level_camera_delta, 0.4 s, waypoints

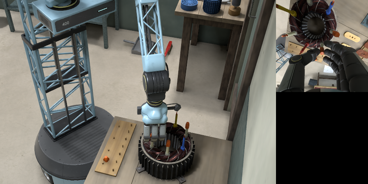R 66 1108 948, -1 100 -1, 8 -1 -100, 12, tips 0 -18 176, 30 15 178, 0 17 178, -30 15 177. Base. Camera 2140, 0 68 73, 100 -1 0

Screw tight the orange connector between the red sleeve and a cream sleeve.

R500501499500540499488t500510495i500496498m500493498r500496499 B500500500
